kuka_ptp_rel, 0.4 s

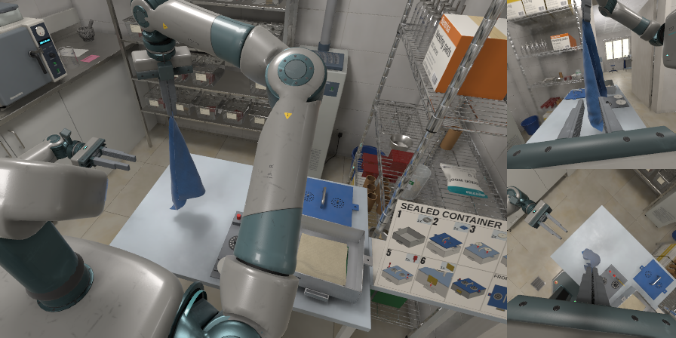R joints 125 4 -89 79 -62 92 40, 554 111 498, 13 11 -99, 60 -80 -1, 2. L joints 30 65 -29 92 150 -71 96, 554 319 252, 10 -99 -13, -99 -10 0, 35. Torso joints 768. Base. Camera -52 -285 912, 71 19 -68, 27 -96 2

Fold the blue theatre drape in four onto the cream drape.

R: PTP_REL {A1 -2.39, A2 0.31, A3 2.91, A4 -1.04, A5 -0.47, A6 1.70, A7 -15.70}
R: GRIP(2.9)
L: PTP_REL {A1 -0.72, A2 -0.65, A3 1.15, A4 -0.14, A5 -1.40, A6 -0.41, A7 0.74}
